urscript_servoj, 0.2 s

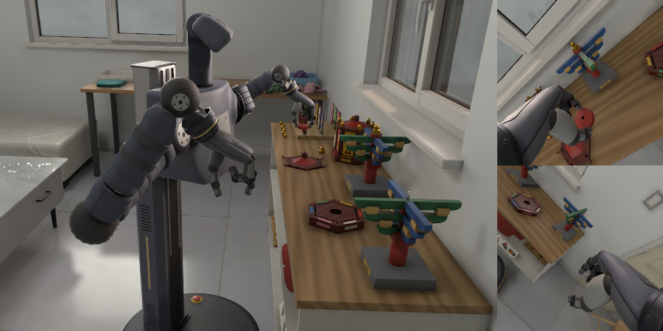R joints 9 71 44 121 103 -108 -4, 340 -401 332, 1 -1 -100, 82 57 0, 29, tips 15 16 125, 15 77 126, 7 43 74, -10 40 66, -22 39 59. L joints 117 135 -83 135 83 -86 15, 239 514 238, 0 1 -100, -95 -32 0, 25, tips 15 -18 124, 15 -71 126, 7 -45 63, -10 -42 56, -22 -42 51. Torso joints 615. Base. Camera 674 -1157 694, -35 87 -35, 92 38 3
servoj([0.1530, 1.2322, 0.7629, 2.1055, 1.8005, -1.8797, -0.0625]) # right
rq_move(178) # right
set_thumb([0.015, 0.016, 0.125]) # right
set_index([0.015, 0.077, 0.126]) # right
set_middle([0.007, 0.043, 0.074]) # right
set_ring([-0.010, 0.040, 0.066]) # right
set_little([-0.022, 0.039, 0.059]) # right
servoj([2.0458, 2.3575, -1.4510, 2.3522, 1.4523, -1.5092, 0.2696]) # left
rq_move(189) # left
set_thumb([0.015, -0.018, 0.124]) # left
set_index([0.015, -0.071, 0.126]) # left
set_middle([0.007, -0.045, 0.063]) # left
set_ring([-0.010, -0.042, 0.056]) # left
set_little([-0.022, -0.042, 0.051]) # left
set_torso([0.615])
set_base([0.000, 0.000, 0.0000])

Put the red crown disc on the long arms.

set_little([-0.021, 0.040, 0.059]) # right
servoj([2.0504, 2.2364, -1.4588, 2.3936, 1.5223, -1.5111, 0.3158]) # left
rq_move(230) # left
set_thumb([0.016, -0.030, 0.123]) # left
set_index([0.017, -0.060, 0.123]) # left
set_middle([0.007, -0.044, 0.063]) # left
